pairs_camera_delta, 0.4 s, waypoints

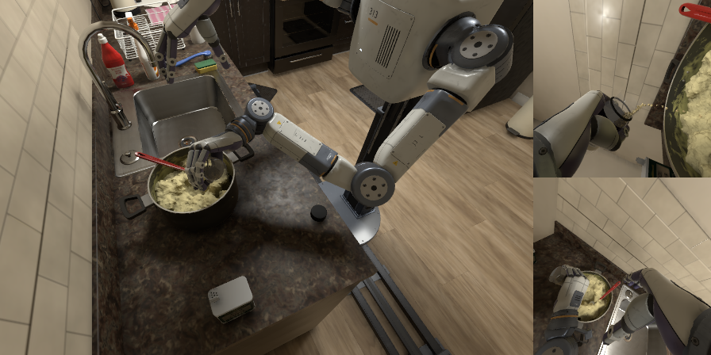R -140 -219 507, 2 61 79, -92 32 -23, 96, tips 15 -12 123, 21 106 124, 4 106 125, -13 107 122, -28 104 102. L -149 19 558, -18 98 -7, 79 19 58, 0, tips 16 -39 120, 21 -52 122, 4 -46 121, -12 -48 121, -27 -63 109. Camera 648, -2 -61 -79

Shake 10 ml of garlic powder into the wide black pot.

R: position x=-2 y=-1 z=+1 rotation rx=-0.1 ry=+0.1 rz=+0.0 | L: position x=-5 y=-3 z=+6 rotation rx=-0.1 ry=+0.1 rz=+0.0 thumb thumb_x=+3 thumb_y=-26 thumb_z=-12 index index_x=-1 index_y=+13 index_z=-5 middle middle_x=+0 middle_y=+1 middle_z=-1 ring ring_x=+0 ring_y=+2 ring_z=-1 little little_x=+0 little_y=+2 little_z=+0
